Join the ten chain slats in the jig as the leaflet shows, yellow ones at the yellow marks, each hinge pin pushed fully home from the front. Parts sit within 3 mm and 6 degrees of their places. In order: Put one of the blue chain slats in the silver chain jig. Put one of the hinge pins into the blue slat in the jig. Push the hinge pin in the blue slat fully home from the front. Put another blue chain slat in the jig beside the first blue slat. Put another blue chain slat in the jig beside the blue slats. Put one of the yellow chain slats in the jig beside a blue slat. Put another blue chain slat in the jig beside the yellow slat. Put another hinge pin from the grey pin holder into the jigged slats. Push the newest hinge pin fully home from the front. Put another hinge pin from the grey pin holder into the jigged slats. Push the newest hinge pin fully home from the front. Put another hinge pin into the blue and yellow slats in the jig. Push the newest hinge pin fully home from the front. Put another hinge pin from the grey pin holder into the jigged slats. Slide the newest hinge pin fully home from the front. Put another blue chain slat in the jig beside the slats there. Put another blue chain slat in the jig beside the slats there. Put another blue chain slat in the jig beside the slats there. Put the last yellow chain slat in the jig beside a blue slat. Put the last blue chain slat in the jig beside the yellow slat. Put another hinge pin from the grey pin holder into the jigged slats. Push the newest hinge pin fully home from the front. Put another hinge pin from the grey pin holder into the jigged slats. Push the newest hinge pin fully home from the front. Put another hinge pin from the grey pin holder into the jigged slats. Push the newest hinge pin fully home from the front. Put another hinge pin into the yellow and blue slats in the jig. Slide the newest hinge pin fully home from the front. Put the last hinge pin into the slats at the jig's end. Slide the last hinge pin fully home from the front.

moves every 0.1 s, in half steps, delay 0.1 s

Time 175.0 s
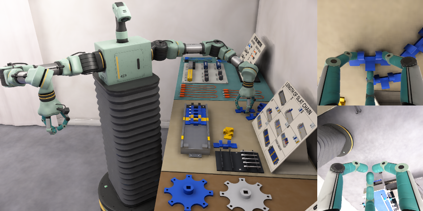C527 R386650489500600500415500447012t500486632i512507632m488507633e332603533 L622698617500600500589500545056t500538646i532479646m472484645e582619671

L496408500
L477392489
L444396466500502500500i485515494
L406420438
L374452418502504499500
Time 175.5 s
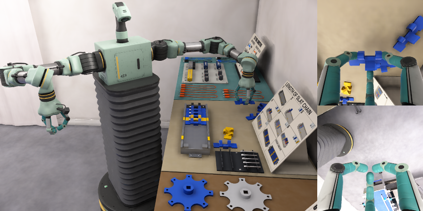C527 R386650489500600500415500447012t500486632i512507632m488507633e332603533 L616681613500600500589500545056t500537646i532480646m472484645e581615674

L353478402i485516494m510506497e514498458
L343492397501504502500e518502437
L339496395499504503500i486517494e519506420
L339496395499504503500e520508403
L339496395498504501500
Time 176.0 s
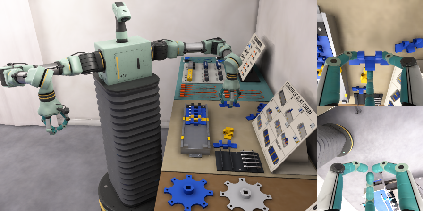C527 R386650489500600500415500447012t500486632i512507632m488507633e332603533 L586678593500600501590499543056t500538646i533481646m473484646e584615663

L339496395500504500500
L337498396500504500500m508505497
L337498396
L345504400499504503500
L356514407499504503500
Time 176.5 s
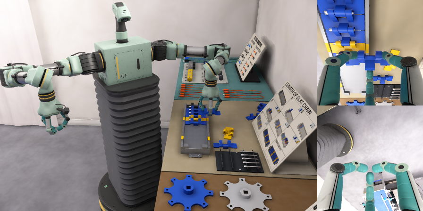C527 R386650489500600500415500447012t500486632i512507632m488507633e332603533 L554678572501600501591499540056t500538646i533481646m473484646e585619635

L389524427i486517494m507505498
L432534457
L469532484
hold
hold
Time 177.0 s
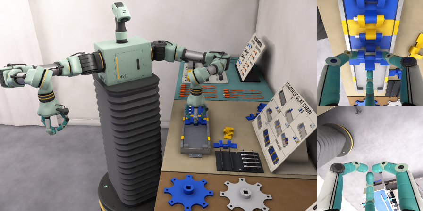C527 R386650489500600500415500447012t500486632i512507632m488507633e332603533 L540684563500600501592500539056t500538646i534481646m473484646e581624619

L501500502m506505498
hold
hold
hold
hold
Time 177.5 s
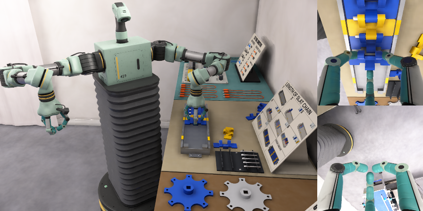C527 R386650489500600500415500447012t500486632i512507632m488507633e332603533 L540684562500600501592500539056t500538646i534481646m473484646e581625619

L502498503
Lt501485496m505504498
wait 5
L500500504496500500500
L502502503491498501500
L503506505488498500500
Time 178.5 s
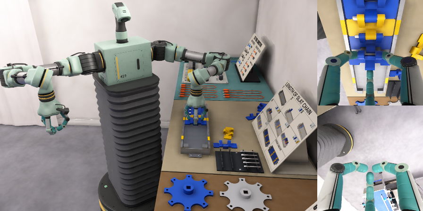C527 R386650489500600500415500447012t500486632i512507632m488507633e332603533 L540685562500600499592501539056t500538646i534481646m473484646e581625621

L503508505491498501500
L502510503
L501512502
L501512502t501485496i485516494m504505498
L499514503
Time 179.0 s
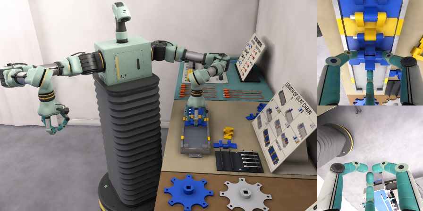C527 R386650489500600500415500447012t500486632i512507632m488507633e332603533 L541687563499600495592502540056t500538646i534481646m473484646e582627623

L499512503
L499512503
L499512503
L499512503
L499510503
